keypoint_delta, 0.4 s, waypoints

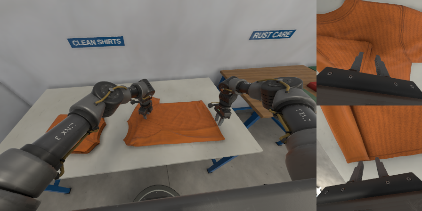R 422 660 440, 2 97 -24, -7 24 97, 35. L -86 657 495, -1 100 6, 40 -5 91, 35. Base. Head -6 48. Camera 717, 0 74 67, 100 0 0

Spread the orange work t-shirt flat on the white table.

R503428482490516542501496545 L501436498497498510501501508 B500500500 E500500
